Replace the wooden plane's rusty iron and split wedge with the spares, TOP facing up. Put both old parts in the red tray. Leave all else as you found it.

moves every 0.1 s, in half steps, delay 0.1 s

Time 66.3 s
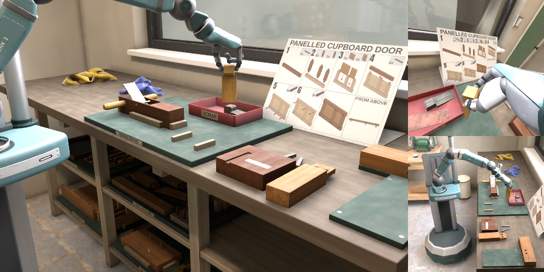C520 R513555554508591540599498486016t515523625i515566625m507543573e399495504

R411486564489472501500
R411492564489472501500
R407498562488470498500
R406498561488470498500
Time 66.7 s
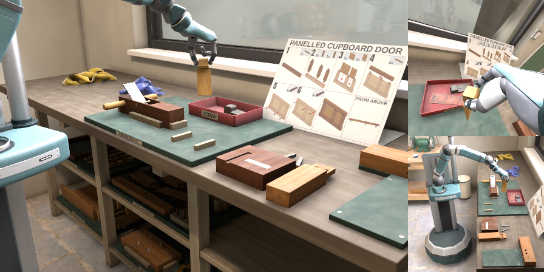C520 R491553569500595531599497510016t515523625i515566625m507543573e385488505

R404498556490470500500
R402500555490470500500
R401504554488468498500
R400506556488468498500
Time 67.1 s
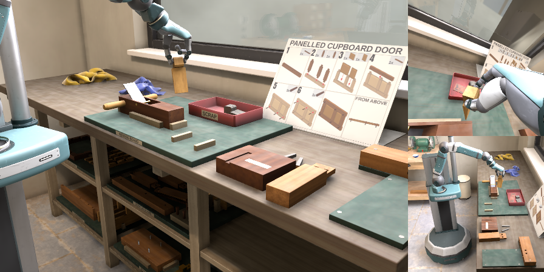C520 R470553580495597522594497533016t515523625i515566625m507543573e376485504

R401508557488466498500
R402510555490466497500
R405514552491468498500
R410514549491470498500
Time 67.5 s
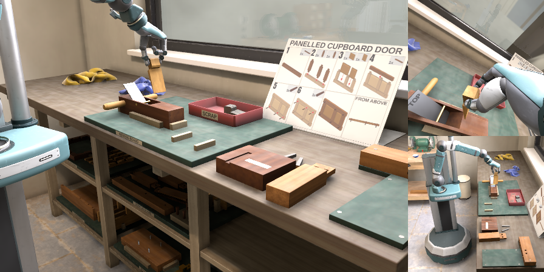C520 R452555589493599514585498553016t515523625i515566625m507543573e371484504

R430512539494476498500
R450508527496484499500
R473504514497492500500
hold
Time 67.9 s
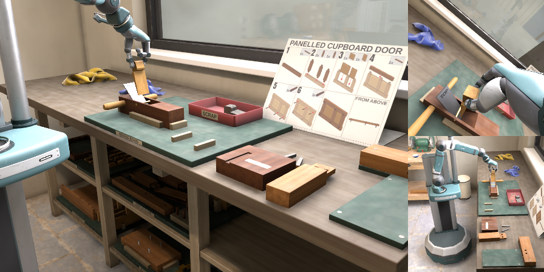C520 R439557596493599508575500566016t515523625i515566625m507543573e368484504

R498500503
hold
hold
hold
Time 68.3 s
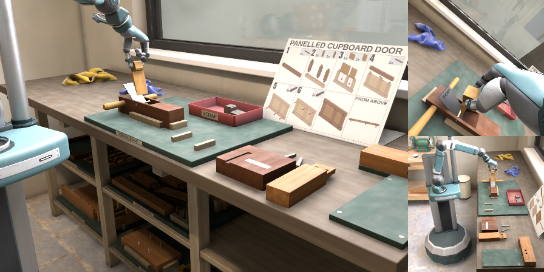C520 R438558596492599508575500566016t515523625i515566625m507543573e368484504

R491510508503500500500
R485520516506498499500
R481524521506498499500
R481522521504500501500
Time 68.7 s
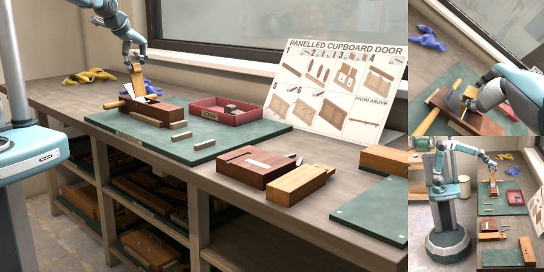C520 R436561599493599511574498567016t515523625i515566625m507543573e368484505

R483526518503500502500
R487532513503500502500
R494538508
R499540502
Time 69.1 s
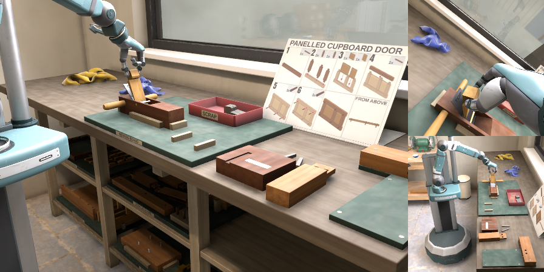C520 R433568602491599513574498567016t515523625i515566625m507543573e369485508

R501538496500500500500
R504536495
R506532492498500499500
R509524489
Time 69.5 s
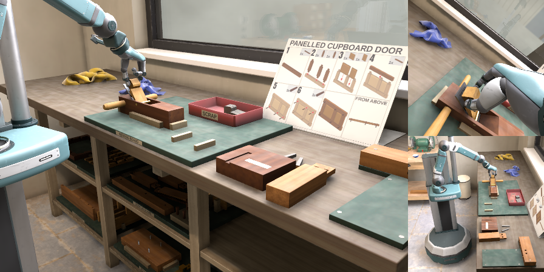C520 R434575601492599512575498567016t515523625i515566625m507543573e371485510

R506512492
hold
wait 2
Rt500510498i501491498m500500499
R498500499t502522494i503480493m500500497
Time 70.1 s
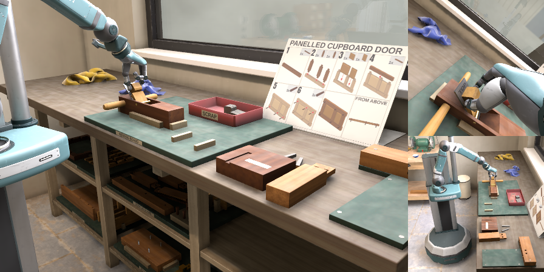C520 R435578600492599512575498567016t515523625i515566625m507543573e372486510

Rt503534487i505469486
R498500499t504535486i506467485m500500497
R500500497t504535486i506467484m500500497
R501502496498500499500m500500497
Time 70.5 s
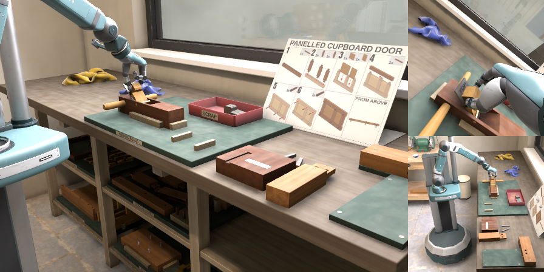C520 R435578600492599512575498567012t515526624i516564625m507543569e371486510

R505506494m500500497
R507512491498500499500m500500497
R510514487498500499500
R512514484497500498500m500501498
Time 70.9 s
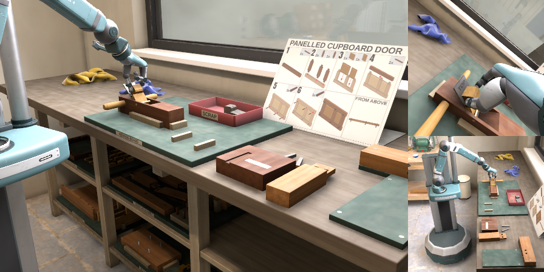C520 R436579599493599511574498567012t516526624i515564625m507543565e372486510

R514516486
R513518487
R510518487m500501498
R510516487
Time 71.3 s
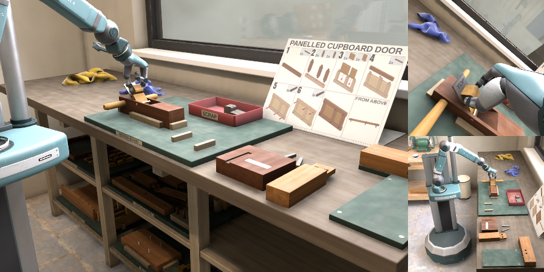C520 R436579598494599510574497567013t520526624i515564625m507545564e372486511

hold
hold
R507510491t499527491i505474490
R505506494t499509498i501491498
R502500497500500500500t499499500i497501500
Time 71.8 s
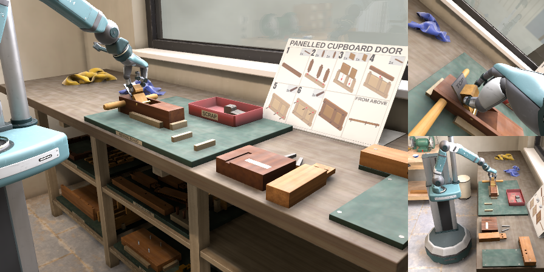C520 R437579597494599510574498567014t523526624i521565626m507545562e372486510

R496492502t498497500i496503500
R498476499t498496500i498504500
R502456494t497485499i499516499m500499505
R503430492500502500500t496475500i499528499m500498507
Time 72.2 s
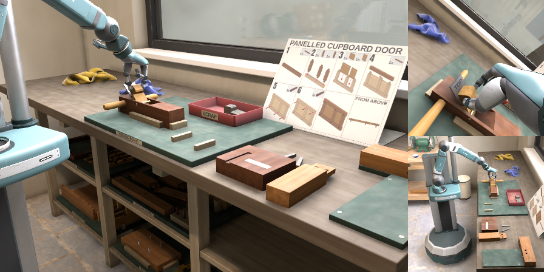C520 R437574597494599510574498567024t520519624i515572626m507545563e371485508

R505410491t496479500i500523499m499499508
R506400489500502500500t497488500i500512500m499500506
R506402489500502500500t498497500m500500505
R505424491500502500500m500500503
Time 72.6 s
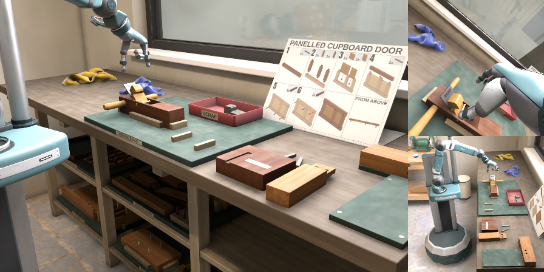C520 R438556595494599510575497566055t516499624i515595625m506544572e367483503

R502450494
R501476498m500500501
hold
hold
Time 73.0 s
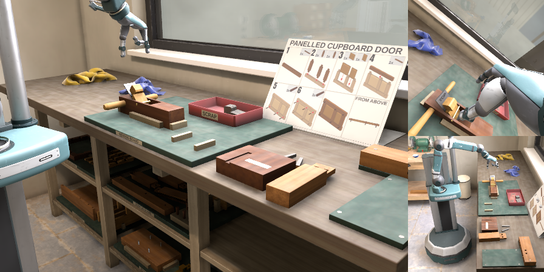C520 R438547594495599510575497566054t515499624i515595626m506543574e365483501

R500500500
hold
hold
hold
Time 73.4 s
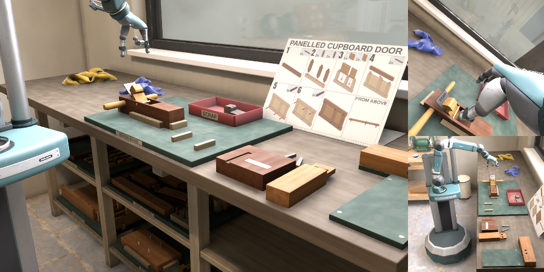C520 R438547594495599510575497566054t515499624i515595626m506543574e365483501

hold
hold
hold
hold
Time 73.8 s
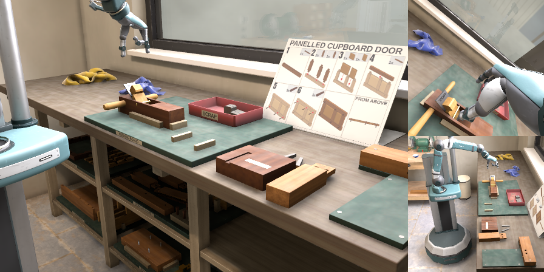C520 R438547594495599510575497566054t515499624i515595626m506543574e365483501

done
